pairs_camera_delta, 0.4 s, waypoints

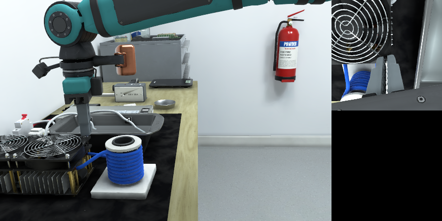R -178 41 651, 4 95 30, -11 -29 95, 4. Camera 328, -4 -95 -29

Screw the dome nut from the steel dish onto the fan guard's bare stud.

position x=+0 y=+0 z=+0 rotation rx=+0.0 ry=+0.0 rz=-0.1 grip=+15
